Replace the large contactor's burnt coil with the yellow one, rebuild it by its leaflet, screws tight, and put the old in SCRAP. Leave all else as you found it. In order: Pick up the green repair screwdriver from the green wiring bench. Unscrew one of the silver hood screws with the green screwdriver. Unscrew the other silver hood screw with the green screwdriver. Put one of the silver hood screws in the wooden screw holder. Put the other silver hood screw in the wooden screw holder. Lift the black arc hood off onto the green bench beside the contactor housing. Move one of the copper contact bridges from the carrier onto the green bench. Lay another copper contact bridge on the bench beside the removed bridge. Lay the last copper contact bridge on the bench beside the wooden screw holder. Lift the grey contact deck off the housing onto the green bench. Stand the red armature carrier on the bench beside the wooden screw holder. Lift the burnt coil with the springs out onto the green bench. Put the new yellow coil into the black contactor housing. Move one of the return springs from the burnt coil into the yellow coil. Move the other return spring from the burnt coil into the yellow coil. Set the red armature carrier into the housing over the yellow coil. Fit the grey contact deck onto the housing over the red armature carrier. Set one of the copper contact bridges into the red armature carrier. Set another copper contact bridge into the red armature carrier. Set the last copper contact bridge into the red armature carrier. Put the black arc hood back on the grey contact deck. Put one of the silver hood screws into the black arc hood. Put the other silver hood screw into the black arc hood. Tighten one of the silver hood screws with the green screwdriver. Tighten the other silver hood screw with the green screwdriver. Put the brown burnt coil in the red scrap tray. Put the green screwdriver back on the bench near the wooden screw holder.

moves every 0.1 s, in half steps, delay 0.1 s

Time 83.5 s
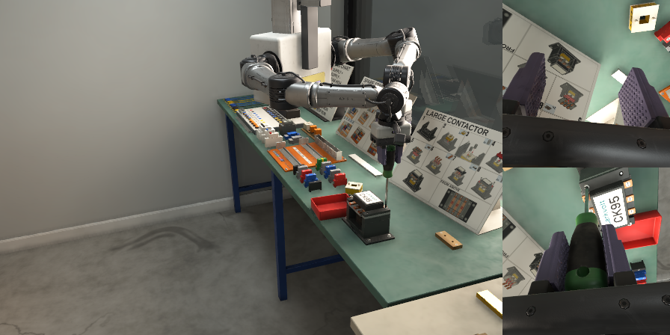C524 R583630536500600500407500463032e515586582 L600630589496600496428500570074e630572666

R499506502500472500500
hold
hold
R500496500
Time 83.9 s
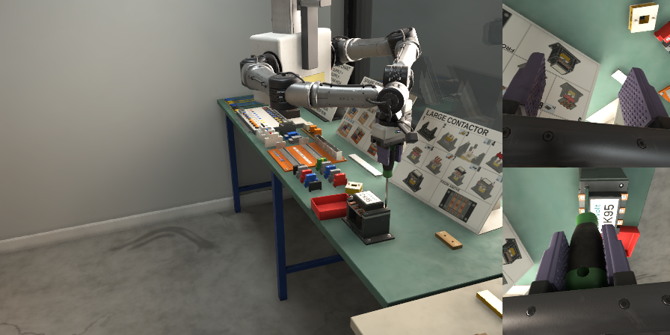C524 R583630536500600500409500458032e515586582 L600630589496600496428500570074e630572666

R500490500500508500500
R498488499500550500500
R496494498500594500500e499494497
R496498498500616500500
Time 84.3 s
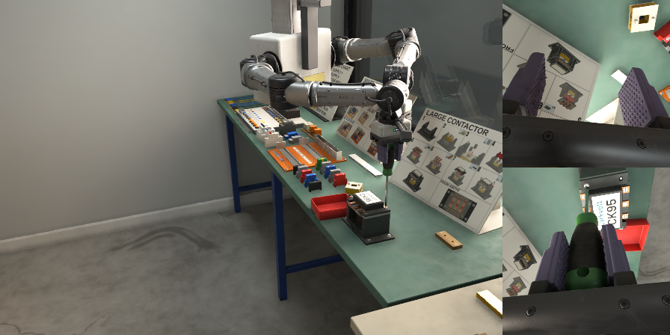C524 R582629536500600500400500493032e514586582 L600630589496600496428500570074e630572666

R497500501500620500500
R497502501500620500500e496496500
R497498501500620500500
R496496500500620500500
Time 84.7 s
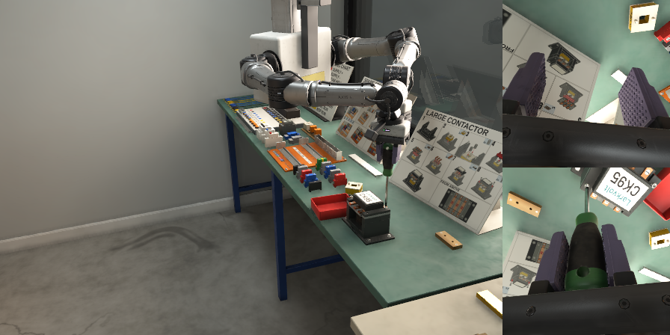C524 R582629536500600500432500573032e514585581 L600630589496600496428500570074e630572666

R496498503500620500500
R498502504500622500500e499498497
R500500504500622500500
R500500504501620498500
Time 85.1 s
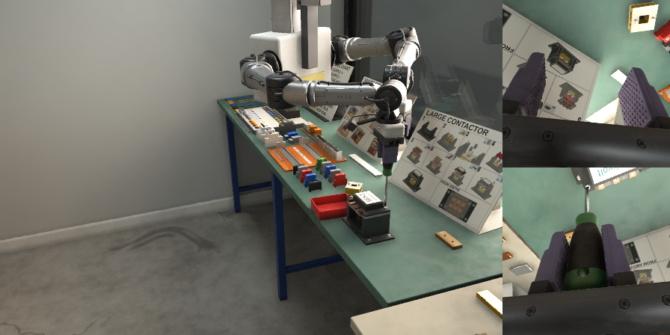C524 R581629537500600499515501599032e513585581 L600630589496600496428500570074e630571666

R500500504501620498500e499502497
R501498503500620500500
R504498502500620500500e501492503
R504500502500622500500
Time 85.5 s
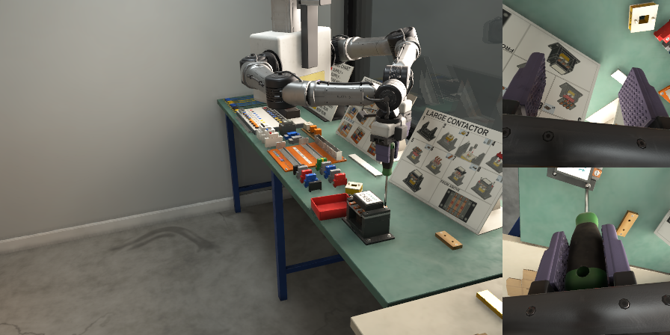C524 R582629537500600500586500550032e512585581 L600630589496600496428500570074e630572666

R501498503500622500500
R504498502501620498500
R504502500501620498500e505500498
R504500500500620500500
